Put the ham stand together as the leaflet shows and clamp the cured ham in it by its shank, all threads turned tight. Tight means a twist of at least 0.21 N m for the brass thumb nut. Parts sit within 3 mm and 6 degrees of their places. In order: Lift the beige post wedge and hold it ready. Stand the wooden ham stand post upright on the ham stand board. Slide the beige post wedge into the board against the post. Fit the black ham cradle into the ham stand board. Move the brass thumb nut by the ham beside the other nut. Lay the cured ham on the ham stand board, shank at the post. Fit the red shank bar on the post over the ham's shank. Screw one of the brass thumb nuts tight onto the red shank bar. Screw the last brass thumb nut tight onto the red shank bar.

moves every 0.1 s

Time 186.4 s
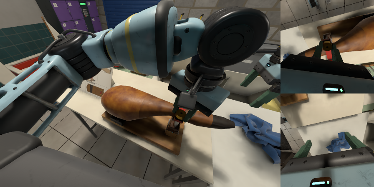C545 R603563314500600500541500591110e629540249 L532565291499600500439499579029e460526312 E514545

L500501500499554500500
L500501500499547500500e501506501
L500501500500537500500
L500501500500523500500
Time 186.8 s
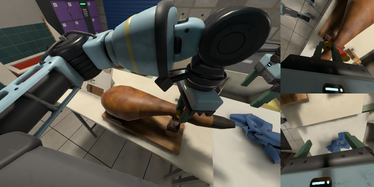C545 R603563313500600500541500591110e629540249 L532564290499600500503500600029e460527312 E514545

hold
hold
L500501500500486500511
L500501500500471500500
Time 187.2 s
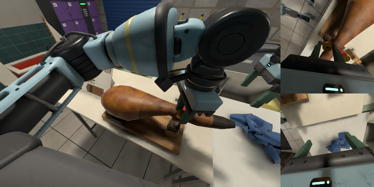C545 R603563313500600500541500591110e629540249 L532565290499600500497500600040e460528312 E514545

L500500500500459500500e496490499
L500500500500450500500
L500500500500446500500
L500499500500446499500e497491499
